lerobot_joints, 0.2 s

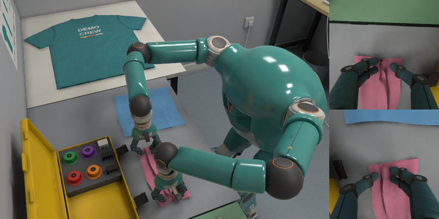R joints 120 50 -76 95 -83 89 80, 519 -59 799, -5 1 -100, -99 15 5, 24, tips 0 -21 145, 12 20 146, -12 20 146. L joints 133 62 -100 97 -72 77 50, 538 152 799, -5 1 -100, 99 -14 -5, 24, tips 0 21 145, 12 -20 146, -12 -20 146. Torso joints 309. Base. Camera 790 581 1689, -34 -63 -70, -88 48 0
{"right_j1.pos": 119.5, "right_j2.pos": 50.3, "right_j3.pos": -76.3, "right_j4.pos": 95.5, "right_j5.pos": -82.7, "right_j6.pos": 89.0, "right_j7.pos": 80.4, "right_grip.pos": 19, "right_thumb_x.pos": 0.0, "right_thumb_y.pos": -21.5, "right_thumb_z.pos": 145.4, "right_index_x.pos": 11.5, "right_index_y.pos": 20.1, "right_index_z.pos": 146.5, "right_middle_x.pos": -11.5, "right_middle_y.pos": 20.1, "right_middle_z.pos": 146.4, "left_j1.pos": 133.1, "left_j2.pos": 62.4, "left_j3.pos": -100.0, "left_j4.pos": 96.7, "left_j5.pos": -71.8, "left_j6.pos": 76.9, "left_j7.pos": 49.9, "left_grip.pos": 19, "left_thumb_x.pos": 0.0, "left_thumb_y.pos": 21.4, "left_thumb_z.pos": 145.2, "left_index_x.pos": 11.5, "left_index_y.pos": -20.1, "left_index_z.pos": 146.3, "left_middle_x.pos": -11.5, "left_middle_y.pos": -20.1, "left_middle_z.pos": 146.3, "t1.pos": 309.2, "forward.pos": 0.0, "left.pos": 0.0, "turn_left.pos": 0.0}

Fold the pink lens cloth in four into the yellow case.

{"right_j1.pos": 119.5, "right_j2.pos": 50.3, "right_j3.pos": -76.3, "right_j4.pos": 95.5, "right_j5.pos": -82.7, "right_j6.pos": 89.0, "right_j7.pos": 80.4, "right_grip.pos": 12, "right_thumb_x.pos": 0.0, "right_thumb_y.pos": -16.5, "right_thumb_z.pos": 145.4, "right_index_x.pos": 11.5, "right_index_y.pos": 15.1, "right_index_z.pos": 146.9, "right_middle_x.pos": -11.5, "right_middle_y.pos": 16.8, "right_middle_z.pos": 146.4, "left_j1.pos": 133.1, "left_j2.pos": 62.4, "left_j3.pos": -100.0, "left_j4.pos": 96.7, "left_j5.pos": -71.8, "left_j6.pos": 76.9, "left_j7.pos": 49.9, "left_grip.pos": 13, "left_thumb_x.pos": 0.0, "left_thumb_y.pos": 18.1, "left_thumb_z.pos": 145.2, "left_index_x.pos": 11.5, "left_index_y.pos": -16.8, "left_index_z.pos": 146.2, "left_middle_x.pos": -11.5, "left_middle_y.pos": -16.8, "left_middle_z.pos": 146.3, "t1.pos": 309.2, "forward.pos": 0.0, "left.pos": 0.0, "turn_left.pos": 0.0}
